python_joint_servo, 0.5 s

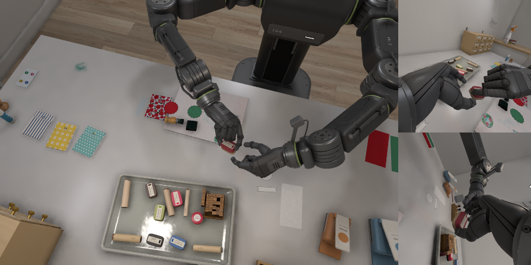R joints 97 50 -89 95 102 -26 -43, 639 -120 119, 65 20 -73, 19 89 41, 21, tips 12 19 104, 12 68 104, 6 38 53, -9 35 47, -18 35 43. L joints 97 10 -88 45 136 -50 15, 658 -79 135, -33 -73 -60, -91 42 0, 26, tips 13 -13 105, 13 -66 105, 5 -37 63, -8 -34 55, -18 -33 50. Torso joints 447. Camera 921 -96 797, -39 -14 -91, -30 95 -2
right.servo_j([1.697, 0.881, -1.558, 1.654, 1.786, -0.448, -0.745])
right.gripper.move(0.021)
right.move_thumb(0.012, 0.019, 0.104)
right.move_index(0.012, 0.068, 0.104)
right.move_middle(0.006, 0.038, 0.053)
right.move_ring(-0.009, 0.035, 0.047)
right.move_little(-0.018, 0.035, 0.043)
left.servo_j([1.693, 0.182, -1.536, 0.783, 2.369, -0.874, 0.260])
left.gripper.move(0.026)
left.move_thumb(0.013, -0.013, 0.105)
left.move_index(0.013, -0.066, 0.105)
left.move_middle(0.005, -0.037, 0.063)
left.move_ring(-0.008, -0.034, 0.055)
left.move_little(-0.018, -0.033, 0.050)
torso.move(0.447)

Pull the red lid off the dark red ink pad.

right.gripper.move(0.006)
right.move_thumb(0.018, 0.059, 0.084)
right.move_index(0.020, 0.020, 0.083)
right.move_little(-0.017, 0.034, 0.043)
left.servo_j([1.703, 0.217, -1.611, 0.961, 2.287, -0.714, 0.395])
left.move_thumb(0.013, -0.012, 0.105)
left.move_middle(0.005, -0.036, 0.062)
